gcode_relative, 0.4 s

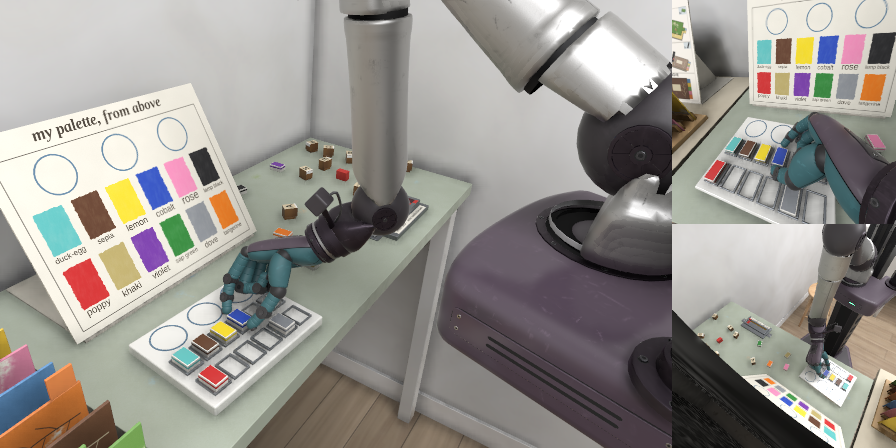R 407 204 34, -13 64 -75, 98 20 0, 19, tips 15 24 124, 15 71 125, 7 44 63, -10 42 56, -22 42 51. Base. Camera -51 503 496, 60 -62 -50, -69 -72 6

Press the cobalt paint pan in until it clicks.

G91 G1 X-11.8 Y-2.7 Z19.9 A-1.0 B4.5 C0.0 S18.9
M100 (thumb) -0.2 -1.4 0.0
M100 (index) 0.0 1.3 0.0
M100 (middle) 0.0 0.3 4.0
M100 (ring) 0.2 -1.5 2.3
M100 (little) 0.4 -1.6 1.6
